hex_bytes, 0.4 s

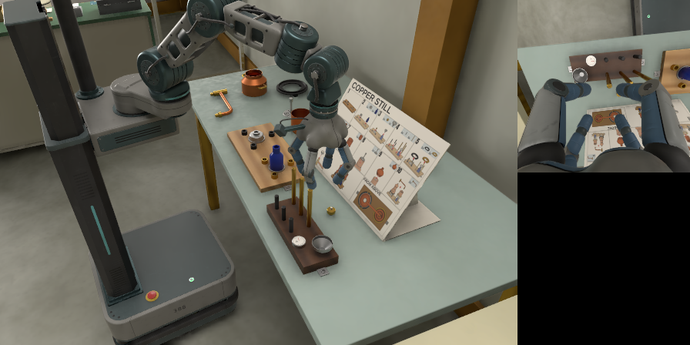R 118 605 798, 0 100 1, 50 -1 87, 65, tips 0 -42 158, 42 0 158, 0 42 158, -43 0 158. Base. Camera 1534, -3 60 80, 100 4 0

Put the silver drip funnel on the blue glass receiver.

64A551A3A8047F8AF5980800800800800800800800800800800800800800800800
